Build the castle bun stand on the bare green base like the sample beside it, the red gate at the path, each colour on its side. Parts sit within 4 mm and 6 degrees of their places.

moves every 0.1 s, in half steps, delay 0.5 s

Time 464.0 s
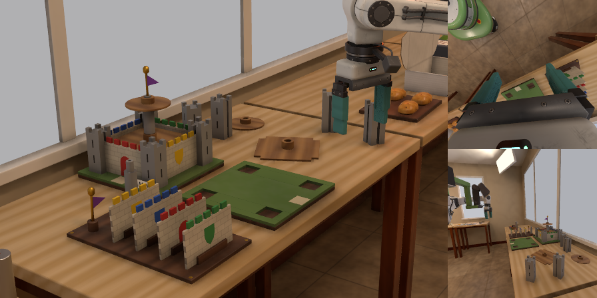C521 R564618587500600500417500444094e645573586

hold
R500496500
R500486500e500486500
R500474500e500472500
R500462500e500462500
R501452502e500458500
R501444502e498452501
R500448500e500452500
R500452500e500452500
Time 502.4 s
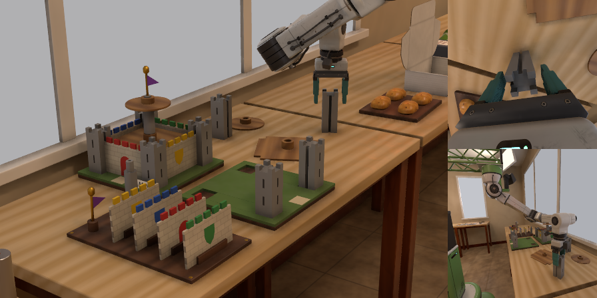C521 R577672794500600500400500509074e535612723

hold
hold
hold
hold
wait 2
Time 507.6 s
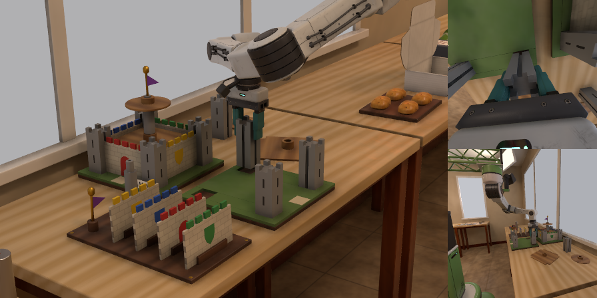C521 R513666708500600500419500559050e526592627

R501510502
R499508503
R499504503
hold
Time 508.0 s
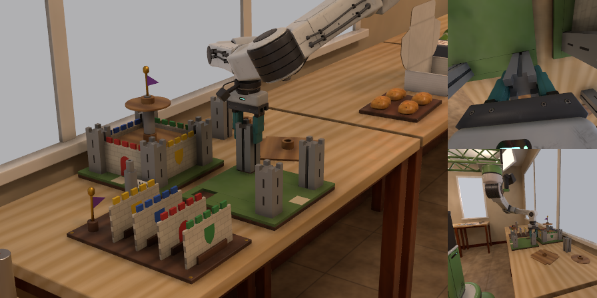C521 R513669708500600500419500559050e526593628

R500500500
hold
R500502500500500500516
hold
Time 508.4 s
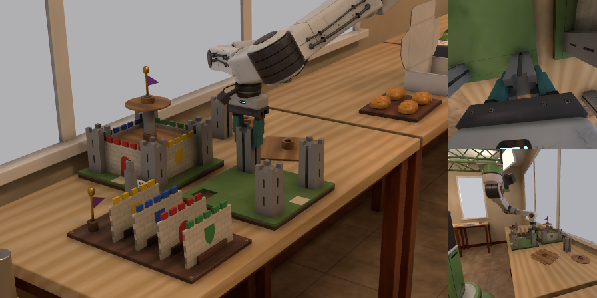C521 R513671708500600500419500559050e526594628

hold
hold
hold
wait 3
R500478500
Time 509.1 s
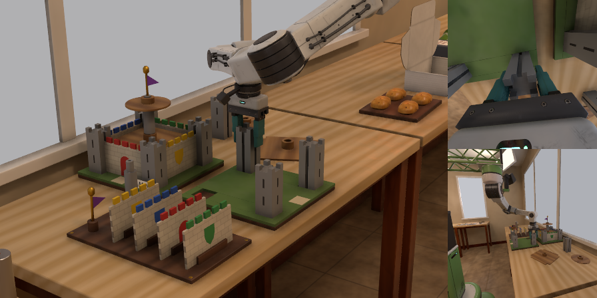C521 R513671708500600500419500559062e526594629

R500454500500500500508
R500434500
R500428504
R496438518
R492456539
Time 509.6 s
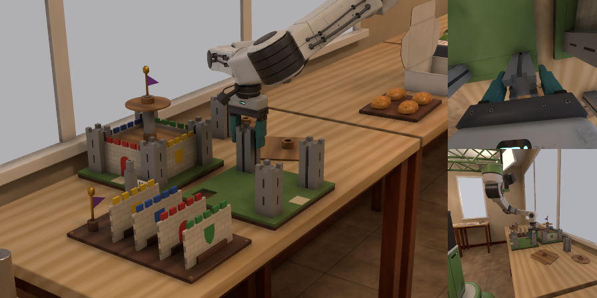C521 R513669708500600500419500559066e526593628

R481478574500498500500
R473492601
R471502618500498500500e450506616
R470504624500496500500e457502622
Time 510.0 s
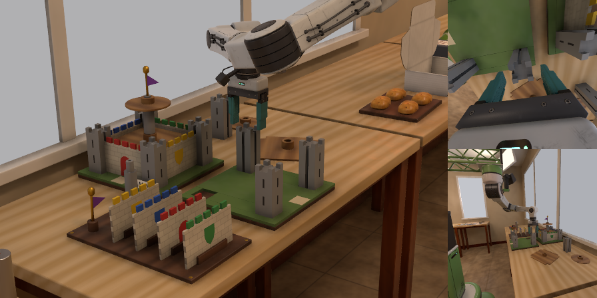C521 R513657709500600500419500559074e524588627

R469504626e466502626
R467506627e478502626
R467506627501498502500e487500626
R469506626501496502500e496496625
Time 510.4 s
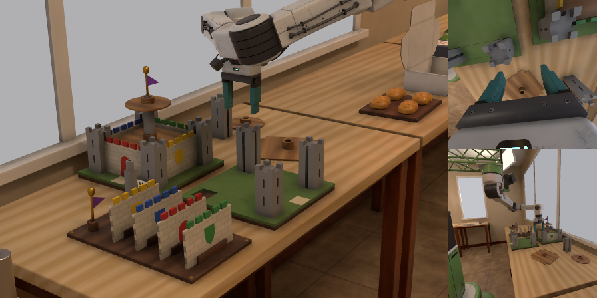C521 R507653729500600500419500558074e513587647

R470506621e504494623
R471504609501498502500e511492612
R478502585503498501500e513492586
R484502559
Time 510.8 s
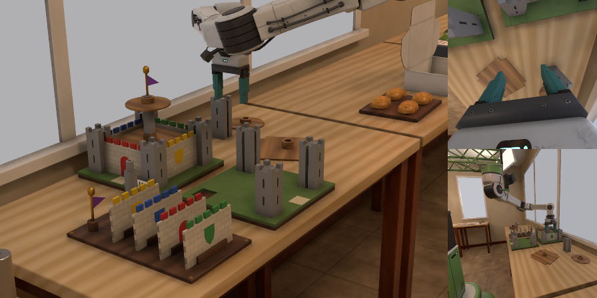C521 R500654756500600499418501557074e508587675

R489502529
R496500509
hold
hold
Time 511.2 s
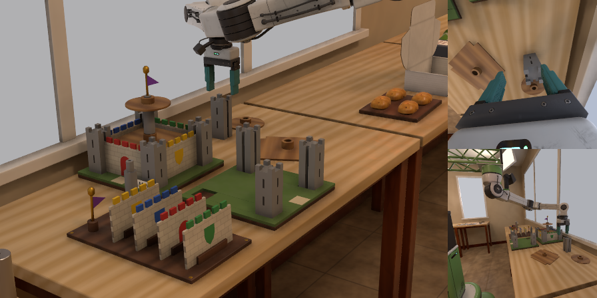C521 R495655777501600499417501555074e509586694

hold
hold
hold
R503514505
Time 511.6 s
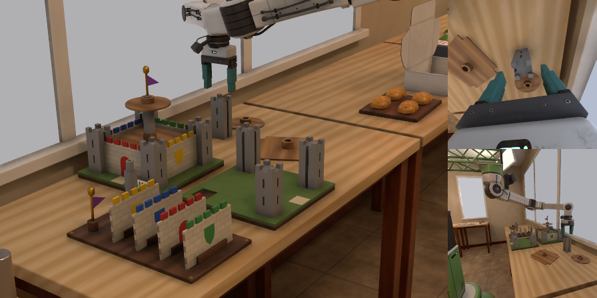C521 R494655783500600500416500555074e510585703

R505530509
R506540506
R504544503
R500546500498500501500
R500546500
R502542499500500500500
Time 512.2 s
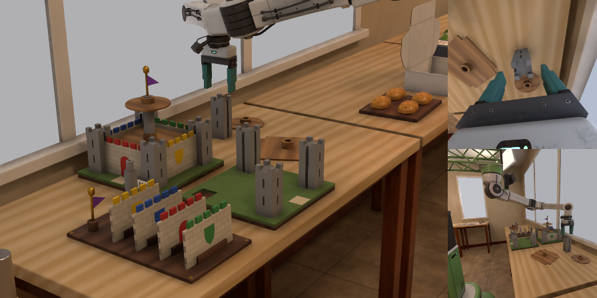C521 R494656783500600501416500555074e511586703

R502536499
R500522500
hold
hold
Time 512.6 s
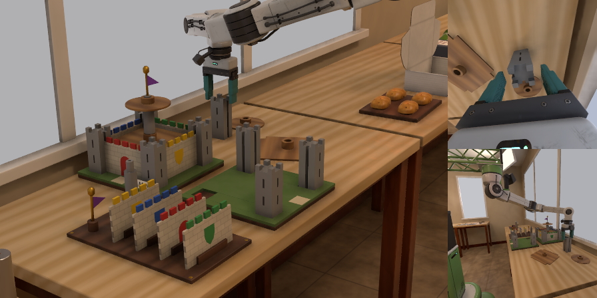C521 R494667784500600500416500555074e514592706

R500498500500500500466
hold
hold
hold
